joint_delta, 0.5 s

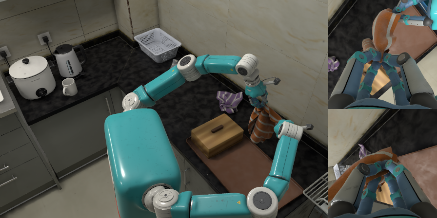R joints 97 49 -65 75 105 -56 -163, 637 -71 282, 39 63 -67, -71 -26 -66, 0, tips 0 -5 124, 7 0 126, 0 7 126, -5 0 127. L joints 121 30 -68 58 -82 93 -16, 567 11 372, 34 -17 -92, 24 -94 26, 3, tips 0 5 121, 9 0 121, 0 -11 124, -6 0 122. Torso joints 300. Base. Camera -28 -786 1259, 15 71 -69, 96 -27 -7

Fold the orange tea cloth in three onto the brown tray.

R551514455471467442489500t500535467i455500443m500454444r548500441 L473474505457493469312497t500470471i461500458m500545448r539500454 B500500500
